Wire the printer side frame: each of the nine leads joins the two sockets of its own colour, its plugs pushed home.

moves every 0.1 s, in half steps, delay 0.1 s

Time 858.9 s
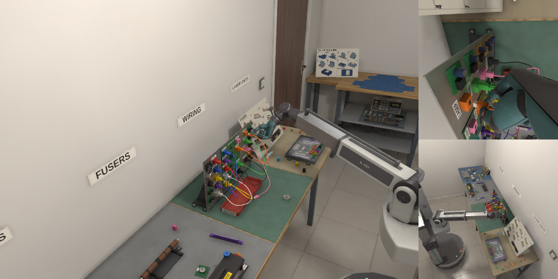C528 R549707655405505470504600502000t516541621i516562622m507533570r492529564l483531557e611682646

R494498503501500496500
R494500503
R494500503
R496498503502500498500
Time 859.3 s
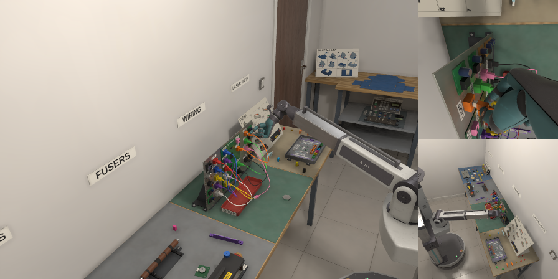C528 R547707656405509470509600503000t516542621i516562622m507533570r492529564l483531557e609680647

R496498503501500494500
R497498505501498496500t501509496i501490497
R497500507498492502500t502511495i502488497
R499504504496494511500t502513494i502485496
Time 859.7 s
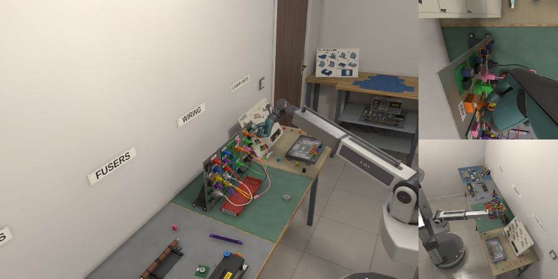C528 R547706656406512469511599504000t516542621i516562622m507533570r492529564l483531557e608678648

R498506502497504517500t502514493i503483495
R498506500499510514500t502516492i503481494
R498502498499512506500t503514494i503483495
R496498499501506494500t503516493i503481495
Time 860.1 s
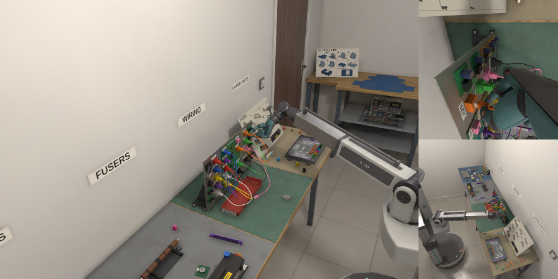C528 R547707657405503470502600502000t515543620i516562622m507533570r492529564l483531557e610683648

R496496503503498485500t503518492i503479494
R497496505504494489500
R496500503502496500500t503518491i503481494
R496502503501498506500
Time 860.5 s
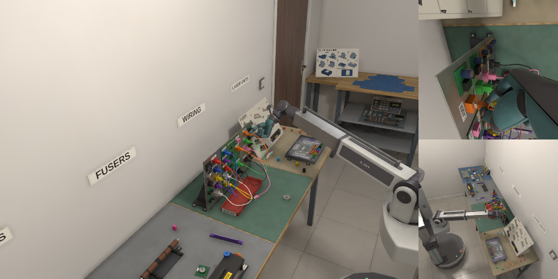C528 R547707657405509470508600503000t515542621i516561622m507533570r492529564l483531557e609680648

R496500503499500504500
hold
hold
R496500503500502502500t503520489i503480493
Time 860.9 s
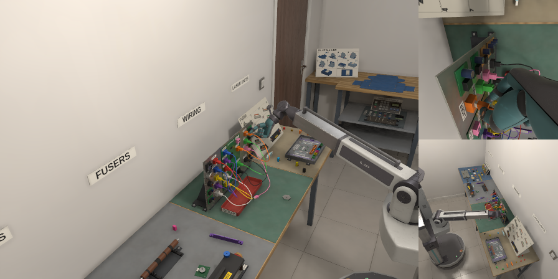C528 R547707657405507470506600503000t516542621i516561622m507533570r492529564l483531557e609681648

R496500501499506504500t504521489i504479493
R496500501498508502500i504477492
R496500501498510502500t503520490
R496500503500510502500
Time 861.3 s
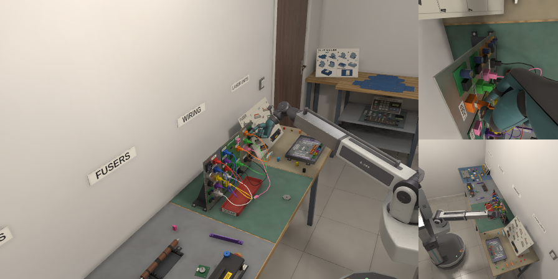C528 R547707656404505473505600502000t516543620i519562623m507533570r492529564l483531557e610682646

R496500503500512500500
R496500503498512500500
R496500501500510502500t502518491
R494500501507510505500
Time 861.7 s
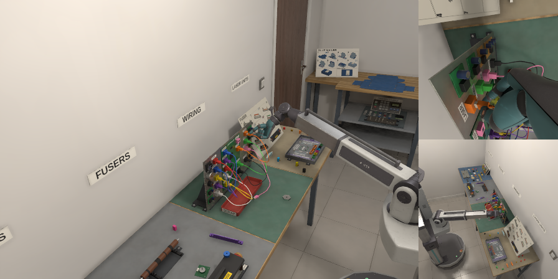C528 R547707656402504480504600501000t516544620i519562623m507533570r492529564l483531557e611682643

R494500501509510506500
R495500505505498505500
R494500509496490503500
R493498505488500500500
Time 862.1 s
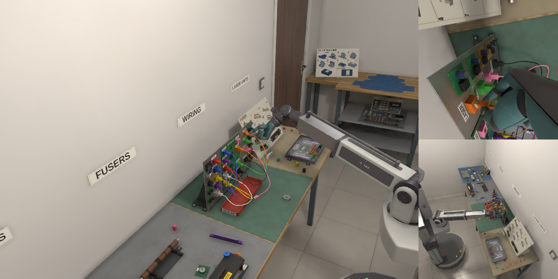C528 R547707656401502484501600504000t515544620i519562623m507533570r492529564l483531557e612683640

R492496501483514497500
R492496501489506498500
R493498505500492500500
R494500509511488504500
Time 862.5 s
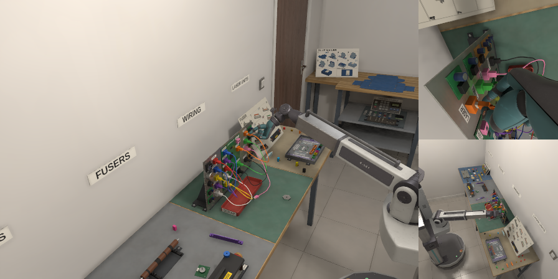C528 R547707656401502485503600495000t514544620i520562623m507533570r492529564l483531557e611683643

R493502507518490507500
R492500503505504505500
R492498499492516503500
R492498501494510499500
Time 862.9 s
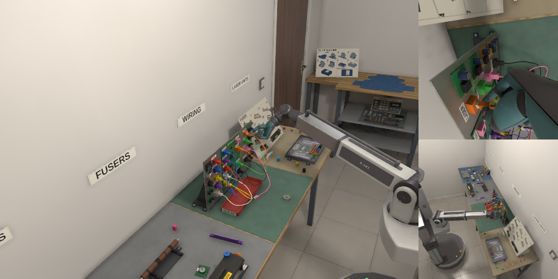C528 R547707657401500483501600500000t513544620i520562623m507533570r492529564l483531557e612684642

R492496503500496498500
hold
R493498505502498500500
R492498503
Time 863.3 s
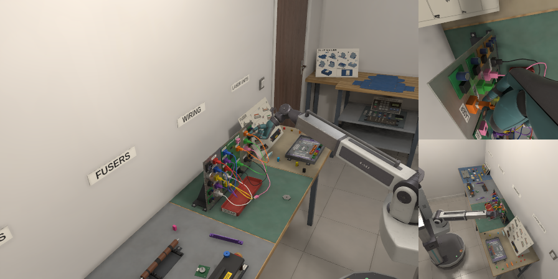C528 R547707657402501483502600499000t513544620i520563623m507533570r492529564l483531557e611683643

hold
hold
R494496501502500500500t505515493i500477492
R496496501504500497500t504513494i499479493
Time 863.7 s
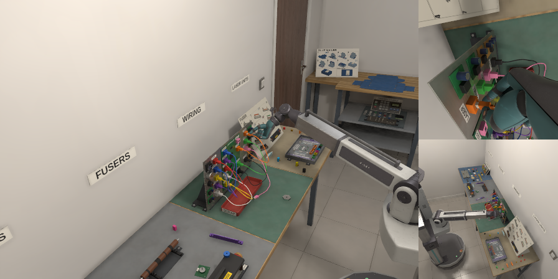C528 R547707657402502483503600499000t513544620i519563623m507533570r492529564l483531557e611683643

R496496501t504511495i500481494
Rt504511495i502483495
Rt504511496i503484496
Rt503510496i502485496
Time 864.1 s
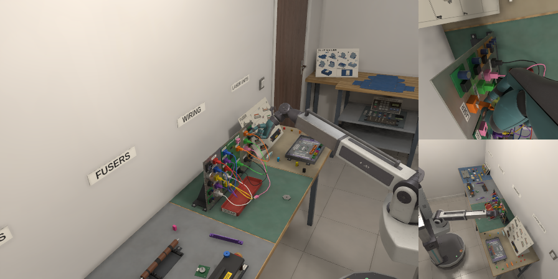C528 R547706657402504483504600500000t514543620i516562622m507533570r492529564l483531557e611682642

Ri502486496
Ri501487497
hold
R496500501500502500500t503512495i502485496
